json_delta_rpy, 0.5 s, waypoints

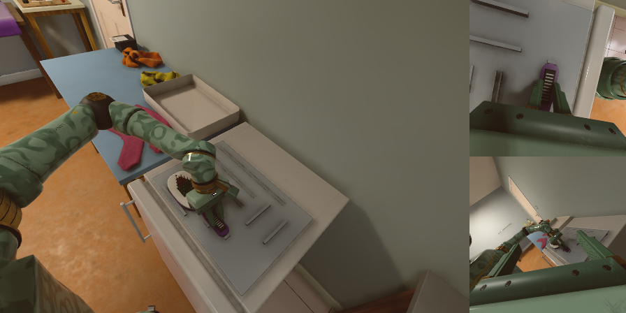R 384 -196 335, 31 95 -5, 87 -30 -39, 110. L 454 185 35, 5 -36 -93, -99 -16 1, 19. Camera 300 -51 613, 42 53 -74, 84 -54 10

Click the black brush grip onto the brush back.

{"right": {"position": {"x": -0.1, "y": 1.0, "z": 0.0}, "rotation": {"roll": 0.0, "pitch": 0.1, "yaw": 0.1}}, "left": {"position": {"x": -0.2, "y": 0.9, "z": -2.7}, "rotation": {"roll": 0.6, "pitch": -0.3, "yaw": 0.8}, "grip": 0.29}}
